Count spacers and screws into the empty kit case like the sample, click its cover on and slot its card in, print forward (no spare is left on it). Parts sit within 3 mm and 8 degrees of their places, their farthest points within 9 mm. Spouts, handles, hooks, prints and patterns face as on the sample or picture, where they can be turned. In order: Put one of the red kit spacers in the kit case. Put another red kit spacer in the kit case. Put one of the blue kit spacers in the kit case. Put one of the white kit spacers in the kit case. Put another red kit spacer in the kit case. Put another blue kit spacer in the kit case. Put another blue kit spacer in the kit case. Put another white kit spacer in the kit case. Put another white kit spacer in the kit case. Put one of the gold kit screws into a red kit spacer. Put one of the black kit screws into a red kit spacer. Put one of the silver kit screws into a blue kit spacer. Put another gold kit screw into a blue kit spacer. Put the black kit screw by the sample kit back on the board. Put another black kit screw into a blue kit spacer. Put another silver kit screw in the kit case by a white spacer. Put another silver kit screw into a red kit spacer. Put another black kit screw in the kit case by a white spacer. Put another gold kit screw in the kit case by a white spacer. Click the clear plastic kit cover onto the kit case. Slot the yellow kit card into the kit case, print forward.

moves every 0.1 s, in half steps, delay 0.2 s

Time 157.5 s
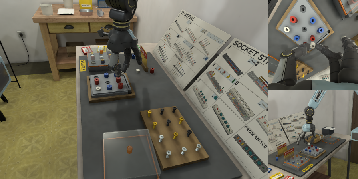C538 R490591400503600505550494586015t500479675i530599674m500517678r470601674e454429337

R459518495r500497501
R476520498500498500500
R488520497
R496514500r500498501
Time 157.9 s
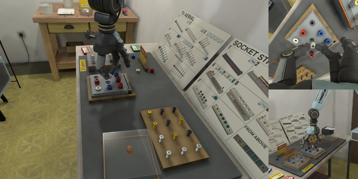C538 R481595398503600505549495587015t500479675i530595676m500517678r470597676e451429340

R498508499
R500504500
hold
hold
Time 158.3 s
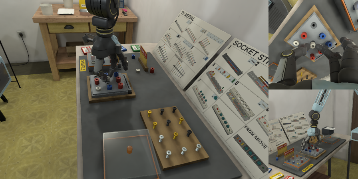C538 R480597398503600505549495587015t500479675i530595676m500517678r470595676e451430342

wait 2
R500504500
R502508501
R502510501
R500508500
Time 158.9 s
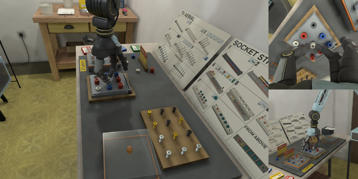C538 R480598399502600505549495587015t500479675i530595676m500517678r470595676e452430342

R500506500
R500504500
hold
hold
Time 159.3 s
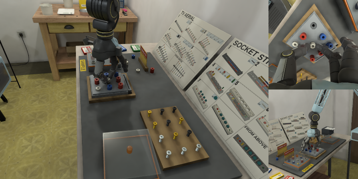C538 R480600399502600505549495587015t500479675i530595676m500517678r470595676e452431343

hold
R501500498
R501502498
hold
R500502500t500504499m500494498
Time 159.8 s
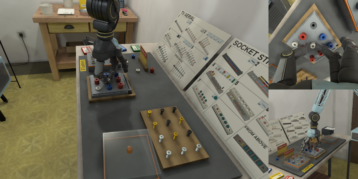C538 R480600399503600505549495587015t500479675i530595676m500517678r470595676e453431343

R500504500t500501499m500498499
Rt500499500m500501500
hold
Rt500499500m500501500
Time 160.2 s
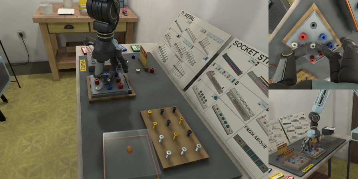C538 R480601399503600505549495587017t500478676i530595676m500518678r470595676e453432344

Rt500499500
Rt500496500m500503500
hold
Ri500510495m500504500r500510495
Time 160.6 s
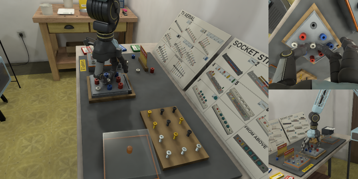C538 R480601399503600505549495587020t500476676i530595676m500519678r470595676e453432344

Rt500499500i500519489r500517491
Ri500520488r500521487
Rt500501500i500518488r500518487
Ri500511492r500512491
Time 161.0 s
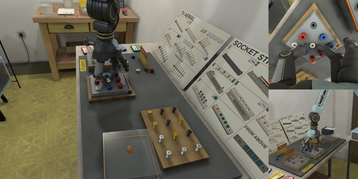C538 R480601399503600505549495587026t500474676i530611667m500523678r470610669e453432344

R500498500t500499500i500508494m500502500r500508493
R500486500r500505496
R502470501500498500500i500503497
R506452506500488500500r500504496
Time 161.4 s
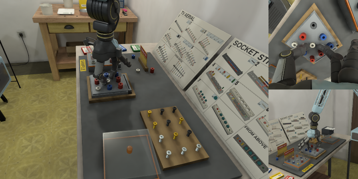C538 R480600399502600505549495587028t500474676i530623658m500524678r470621660e452431343

R514440512500476500500r500502498
R525444526500468500500
R534454538499464502500r500503497
R541468549499464502500
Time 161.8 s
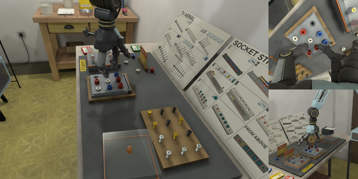C538 R483588402502600505534494594029t500473676i530624657m500525678r470622659e451427336

R546478552500464500500
R548486553500462500500
R550492554500462500500
R549500556502464501500
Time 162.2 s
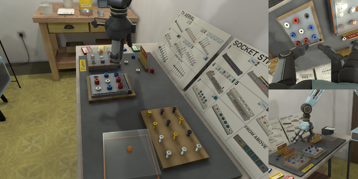C538 R493583413500600504506496600029t500473676i530624657m500525678r470622659e459431336

R549504556503464499500
R548510553501464498500
R546518552501464498500
R544530548502464501500
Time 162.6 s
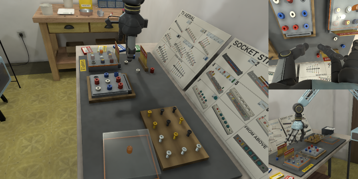C538 R503583425499600504478496597029t500473676i530624657m500525678r470622659e470440340

R538538542503466499500
R528542532501470498500
R517542523501472498500
R511540513501478498500
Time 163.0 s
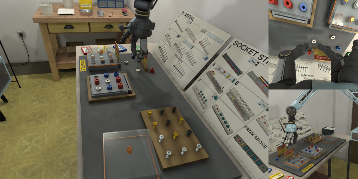C538 R512591434497600504454495589029t500473676i530624657m500525678r470622659e480453345

R508536507501484498500
R502528504503490499500
R501524503502494501500
R501516498500498500500
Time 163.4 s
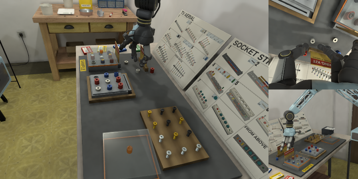C538 R513599437497600504442495581029t500473676i530624657m500525678r470622659e484459348

R500510500
hold
hold
R501500498
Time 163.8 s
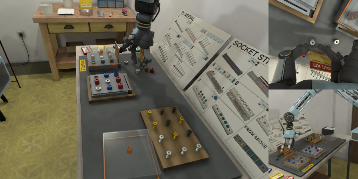C538 R513602437497600504441495581029t500473676i530624657m500525678r470622659e485461348

hold
R500502500
R500508500
R501516498
R501522498
R500522500
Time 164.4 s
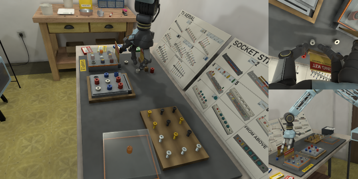C538 R513603437497600504441495581029t500473676i530624657m500525678r470622659e485462349

R500520500
R500516500t500501500m500497500r500503497
R500510500t500505500m500494500
R500504500
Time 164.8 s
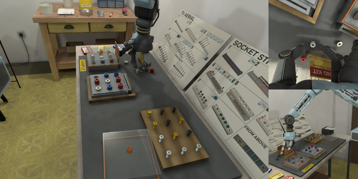C538 R514608437497600504441495581029t500473676i530624657m500525678r470622659e486464350

Rm500494500r500503497
Rt500505500m500494499
Rm500494499
Rt500501500m500498499
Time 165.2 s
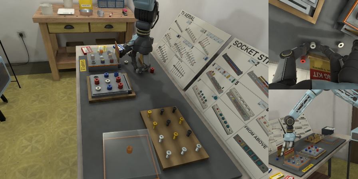C538 R514609437497600504441495581018t500477676i530624657m500518678r470621660e486465351

Rt500503499i500498502m500494498r500502498
Rt500505498i500493506m500491496r500498502
Ri500493506r500494505
Rt500506498i500492506m500491497r500492506
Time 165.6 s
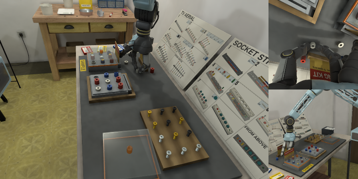C538 R514609437497600504441495581015t500478676i530624658m500517678r470620661e486465351

Ri500492506r500492506
R500486500i500492506r500494504
R500468500i500492505r500494504
R498442499i500492505r500495503
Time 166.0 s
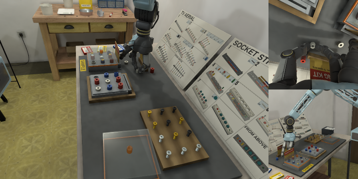C538 R514608437497600504441495581014t500479676i530614665m500516678r470612668e486464350

R499420497i500492505r500494503
R499402497i500492505r500495503
R493400496500498500500i500492504r500495503
R467420481500488500500i500494503r500495503
